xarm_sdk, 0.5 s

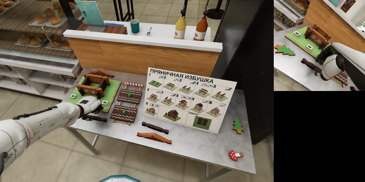R 536 40 60, 0 1 -100, 97 -25 0, 26, tips 21 43 176, 34 90 178, 9 90 177, -14 57 94, -30 56 84. Base. Camera 95 -279 837, 60 5 -80, -3 -100 -9
arm.set_servo_cartesian([536.1, 39.8, 60.0, 179.9, -0.6, 75.6])
arm.set_gripper_position(164)
arm.move_thumb(21.2, 42.7, 176.2)
arm.move_index(34.0, 90.3, 178.0)
arm.move_middle(9.4, 90.1, 177.4)
arm.move_ring(-14.1, 57.0, 93.7)
arm.move_little(-30.2, 55.5, 84.3)
base.move(0.0, 0.0, 0.0)

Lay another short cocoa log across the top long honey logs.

arm.set_servo_cartesian([535.9, 40.6, 55.6, 179.9, -0.6, 75.5])
arm.set_gripper_position(160)
arm.move_thumb(21.5, 43.4, 176.2)
arm.move_index(33.9, 90.4, 177.9)
arm.move_middle(9.4, 90.2, 177.3)
arm.move_ring(-13.8, 57.3, 93.7)
arm.move_little(-30.4, 55.6, 83.4)
base.move(0.1, 0.1, 0.0)
